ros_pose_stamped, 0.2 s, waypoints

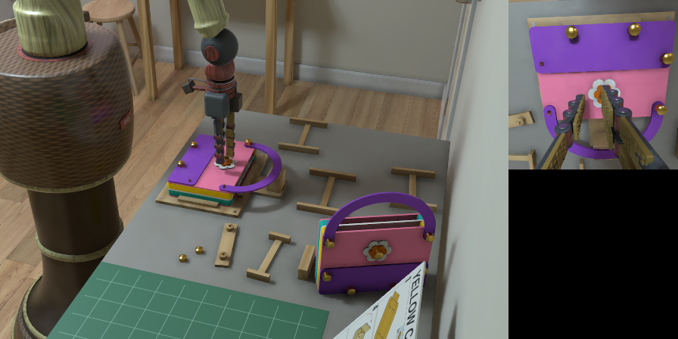R 483 -54 99, 0 0 -100, 1 100 0, 25. Base. Camera 926 -1307 973, -23 79 -57, 96 28 0
pose: {position: {x: 0.4833, y: -0.0540, z: 0.0992}, orientation: {x: -0.003, y: -1.000, z: -0.002, w: 0.002}}
gripper: {position: 0.0246}
base: {forward: 0.0000, left: 0.0000, turn_left: 0.000}

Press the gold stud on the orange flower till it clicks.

pose: {position: {x: 0.4835, y: -0.0551, z: 0.0937}, orientation: {x: -0.006, y: -1.000, z: -0.003, w: 0.002}}
base: {forward: -0.0002, left: -0.0006, turn_left: 0.000}
